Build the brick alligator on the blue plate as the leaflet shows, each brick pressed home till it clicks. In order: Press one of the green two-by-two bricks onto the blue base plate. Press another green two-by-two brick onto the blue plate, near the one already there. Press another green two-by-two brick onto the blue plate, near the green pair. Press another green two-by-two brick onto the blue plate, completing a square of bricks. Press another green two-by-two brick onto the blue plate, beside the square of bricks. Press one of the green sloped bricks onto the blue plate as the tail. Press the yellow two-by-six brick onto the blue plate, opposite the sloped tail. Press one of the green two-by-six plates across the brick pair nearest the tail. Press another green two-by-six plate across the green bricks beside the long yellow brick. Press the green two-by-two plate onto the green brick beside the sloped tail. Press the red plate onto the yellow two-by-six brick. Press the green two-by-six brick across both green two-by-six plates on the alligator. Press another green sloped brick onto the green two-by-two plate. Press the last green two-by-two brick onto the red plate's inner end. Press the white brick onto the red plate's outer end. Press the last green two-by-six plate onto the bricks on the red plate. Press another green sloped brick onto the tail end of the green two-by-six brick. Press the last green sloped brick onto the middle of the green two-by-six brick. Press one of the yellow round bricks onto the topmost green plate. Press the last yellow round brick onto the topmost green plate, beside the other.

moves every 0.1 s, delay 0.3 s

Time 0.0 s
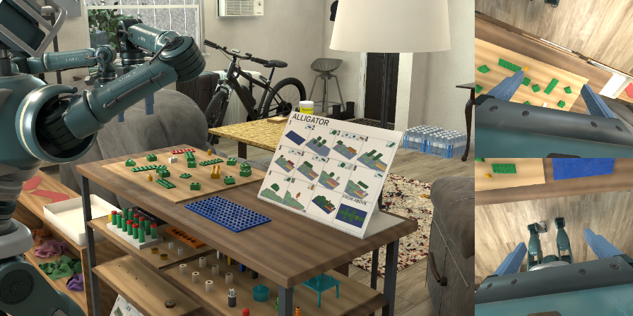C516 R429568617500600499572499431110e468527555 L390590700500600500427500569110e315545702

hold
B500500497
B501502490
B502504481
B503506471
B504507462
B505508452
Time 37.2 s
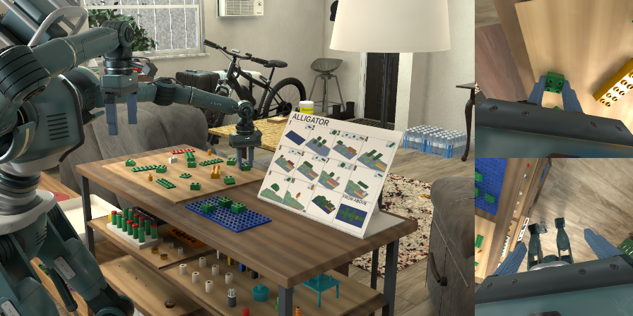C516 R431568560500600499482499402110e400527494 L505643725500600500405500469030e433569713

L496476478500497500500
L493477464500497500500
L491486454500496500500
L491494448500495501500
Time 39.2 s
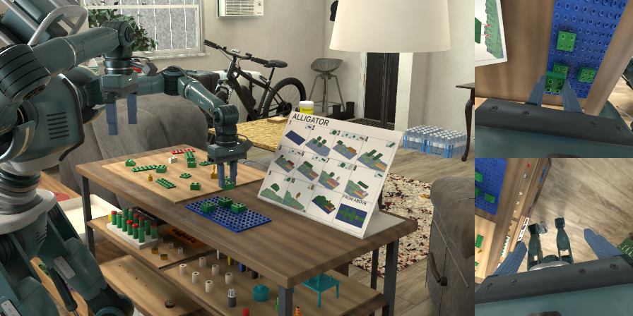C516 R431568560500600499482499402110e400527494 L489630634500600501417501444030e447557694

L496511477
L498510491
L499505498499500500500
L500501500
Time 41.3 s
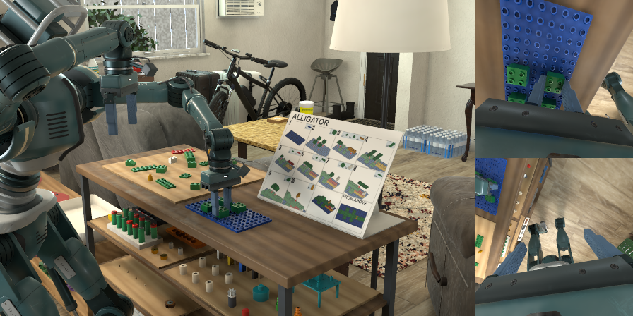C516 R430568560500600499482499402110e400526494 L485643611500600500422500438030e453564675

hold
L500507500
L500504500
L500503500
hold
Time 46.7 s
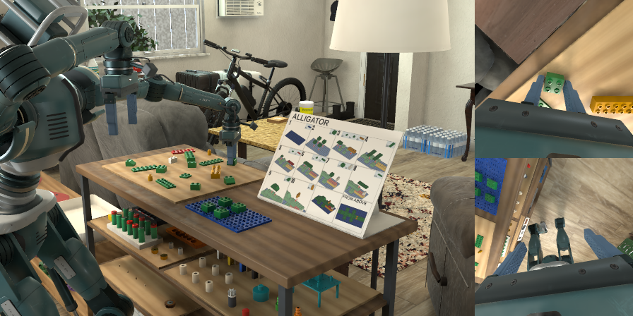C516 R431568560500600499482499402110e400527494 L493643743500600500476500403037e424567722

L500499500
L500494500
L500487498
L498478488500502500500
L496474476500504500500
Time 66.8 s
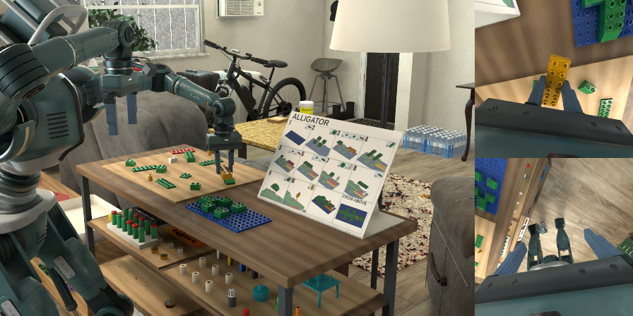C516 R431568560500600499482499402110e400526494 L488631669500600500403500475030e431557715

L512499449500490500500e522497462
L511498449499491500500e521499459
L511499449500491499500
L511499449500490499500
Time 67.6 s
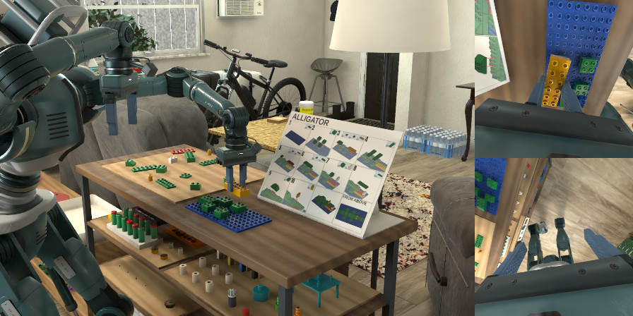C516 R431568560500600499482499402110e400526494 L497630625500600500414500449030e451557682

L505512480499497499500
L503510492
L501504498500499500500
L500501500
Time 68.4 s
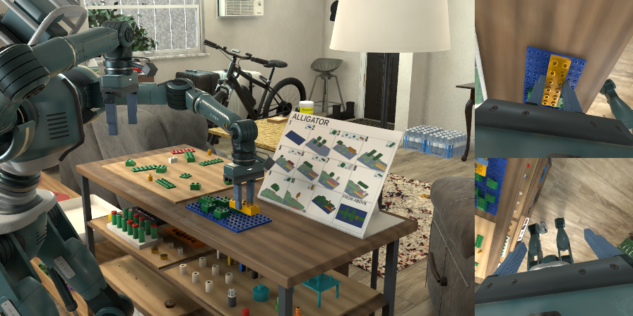C516 R431568560500600499482499402110e400526494 L502635603500600500422500437030e455563659

L501512501
L500514500
L500512501
L499508501
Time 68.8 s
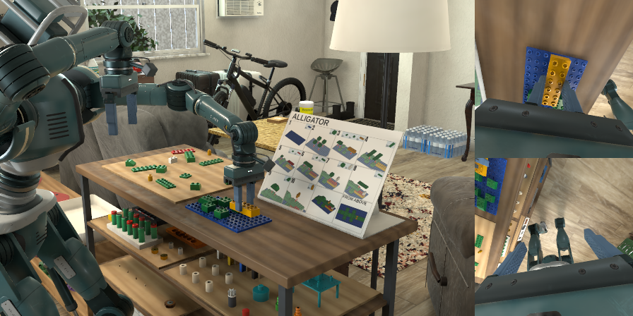C516 R431568560500600499482499402110e400526494 L502637603500600500422500438030e455564659

L499506501
L499504501
L500503500
hold
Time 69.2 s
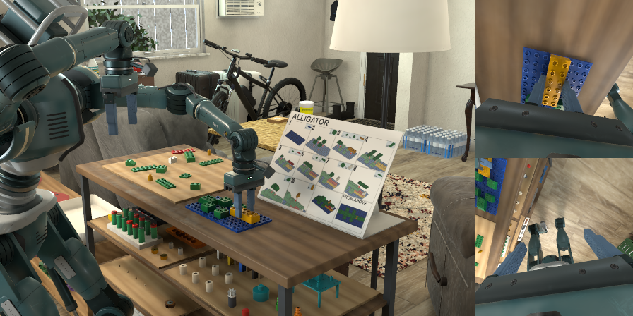C516 R431568560500600499482499402110e400526494 L502642603500600500422500438030e455567659

L500501500
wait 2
L500505500
L500508500
L500512500
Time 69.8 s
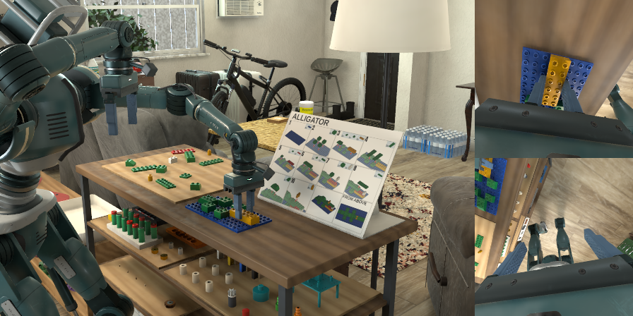C516 R431568560500600499482499402110e400526494 L502642604500600500422500437030e455567659

L500516500
L500519500
L500521500
L500521500
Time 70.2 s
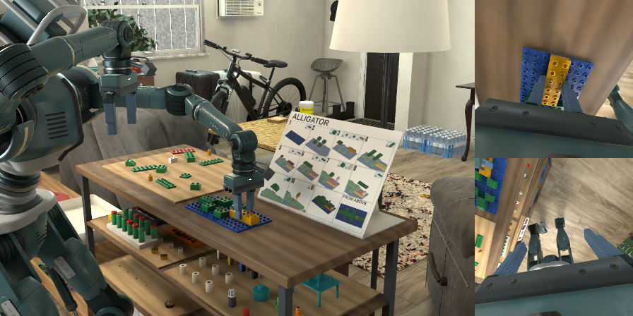C516 R430568561500600499482499402110e400526494 L502642604500600500422500437030e455567658

L500518500
L500512500
L500506500
L500505500
hold
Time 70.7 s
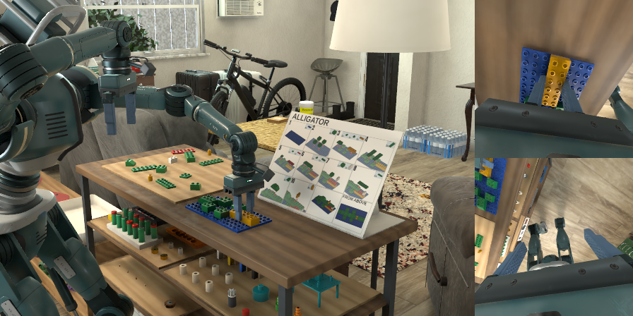C516 R430568561500600499482499402110e400526494 L502643604500600500422500437030e454568658

hold
hold
L500502500500500500505
L500501500500500500510
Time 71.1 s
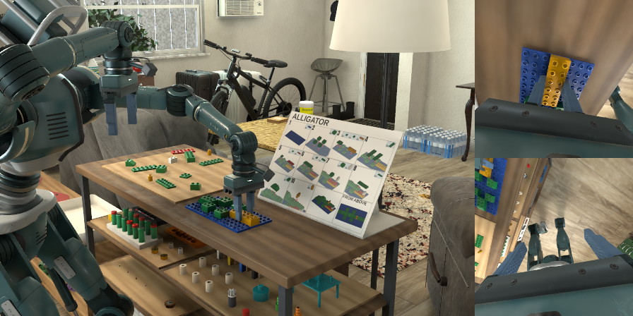C516 R430568560500600499482499402110e400526494 L502643603500600500422500437030e455568658

L500500500500500500509
L500498500
L500492500
L499486502
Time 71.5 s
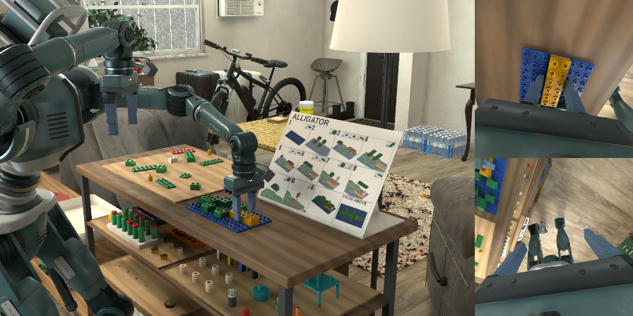C516 R431568560499600499482499402110e400526494 L502644604500600500422500437040e455568659

L497480512
L495477525500500500540
L493482539500501501540
L491492548500501501540e492488547
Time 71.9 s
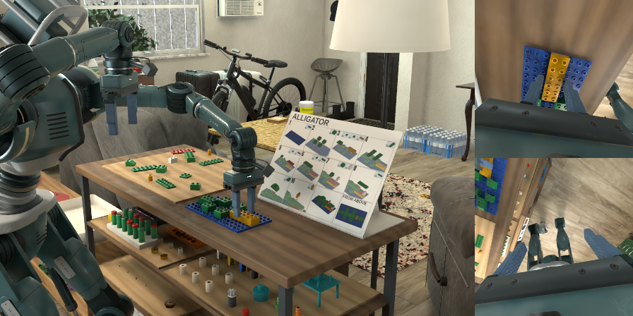C516 R431568560499600499482499402110e400526494 L502639604500600500422500437039e455566660

L490498553500500500540e490490547
L489499554500500500540
L489499553500500501539
L489499553
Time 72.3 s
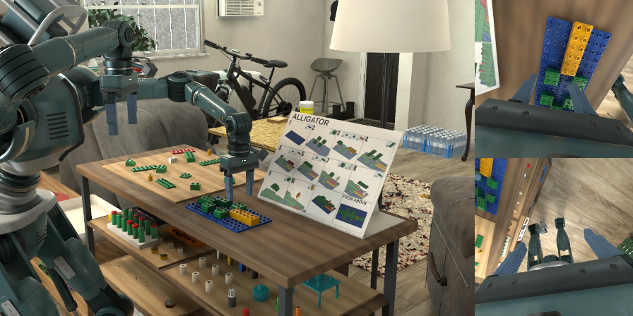C516 R431568560499600499482499402110e400526494 L498633625501600500422500438071e451558682

L489499553
L489500554
L489500553
L489499553
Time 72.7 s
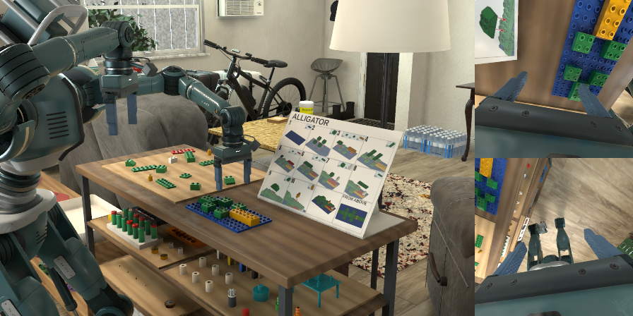C516 R431568560499600499482499402110e400526494 L494633645500600500422500438102e445557696

L489499553501501500500
L489499553
L489500552e470500525
L489499554e471500522
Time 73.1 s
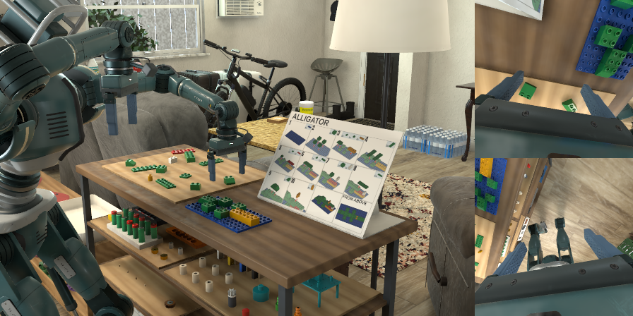C516 R431568560499600499482499402110e400526494 L489632668500600500421500438110e434558713

L489499553
L489499552
L490499553500500500500
L490499553
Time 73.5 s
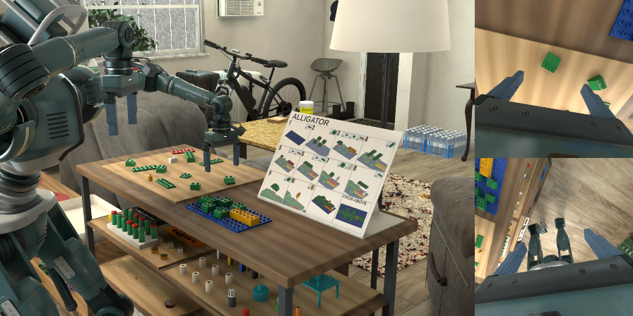C516 R431568560499600499482499402110e400526494 L484632691500600500421500439110e421558724

L489500553
L489500552
L489500552
L489500552500501500500
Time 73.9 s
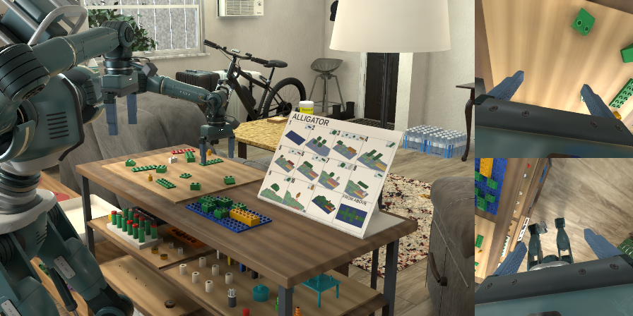C516 R431568560500600499482499402110e400526494 L480631714500600500421500439110e409560731

L490504550
L491507543
L494510529
L497511515
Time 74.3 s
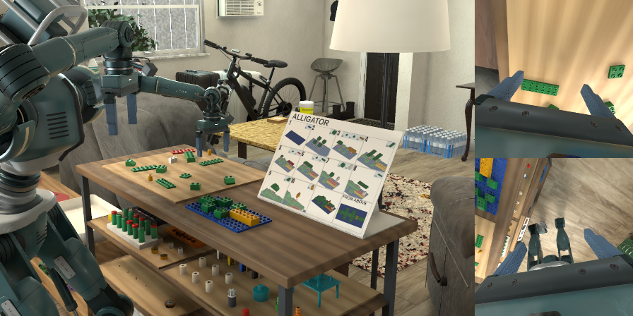C516 R431568560500600499482499402110e400526494 L475631737500600499420500440110e401562733

L500507506
hold
hold
hold
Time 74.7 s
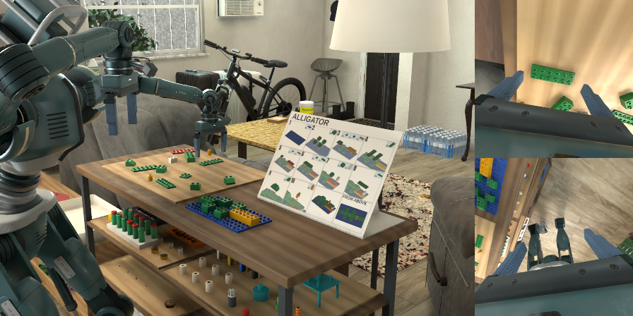C516 R431568560500600499482499402110e400526494 L473636748500600500420500440110e401563734

L500508500
L500516500
L500518500
L500515500500499500492
L500510499
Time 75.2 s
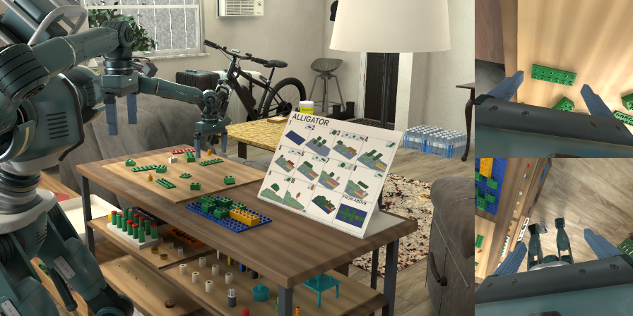C516 R431568560500600499482499402110e400526494 L473637748500600500420500440110e401563733

L500506499
L500503500
hold
hold
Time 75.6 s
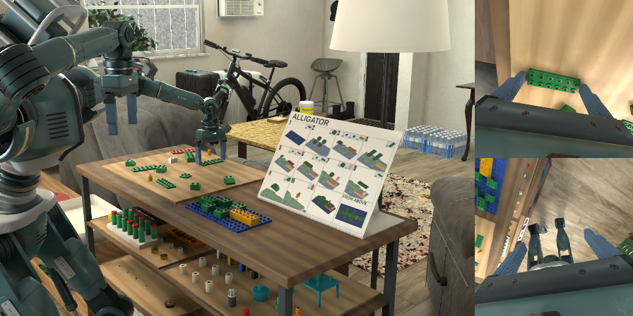C516 R431568560500600499482499402110e400526494 L473644748500600500421500439102e403564733

L500500500500500500460
L500500500500500500460
L500500500500500500460
L500500500500500500490
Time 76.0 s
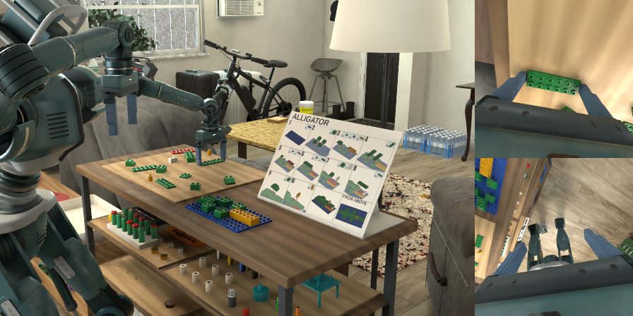C516 R431568560500600499482499402110e400526494 L473644748500600500421500439102e403564733

L500498500500500500490
L500493500500500500490
L500486499
L500477491
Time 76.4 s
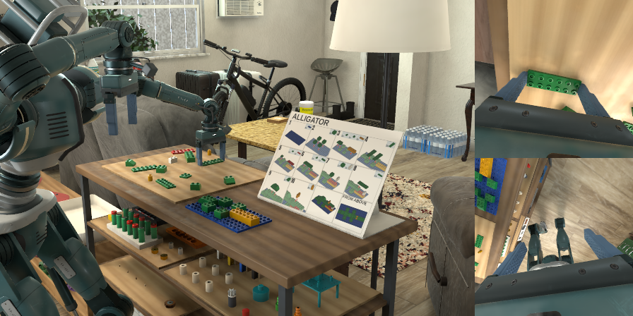C516 R431568560500600499482499402110e400526494 L473644748500600500421500439095e403564733

L501472481
L503479466
L504490454
L504497448
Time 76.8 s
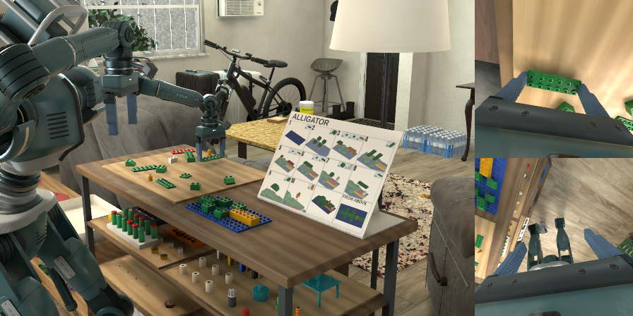C516 R431568560499600499482499402110e400526494 L473638746500600500421500439095e401563733

L504499447
Re500500500 L505500446e514495495
L504500446
L505499447
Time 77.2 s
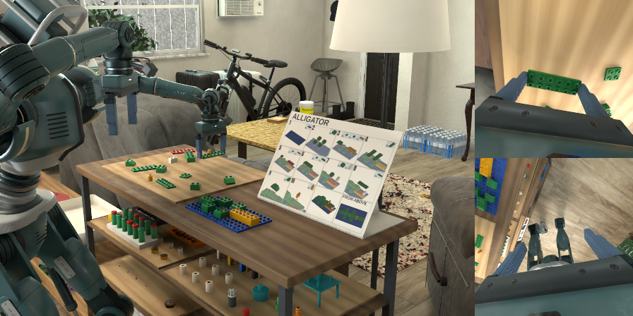C516 R431568560499600499482499402110e400526494 L474632728500600500421500439095e400563734

L504500447
L504500448500499500500
L504500447
L504499446e528492483
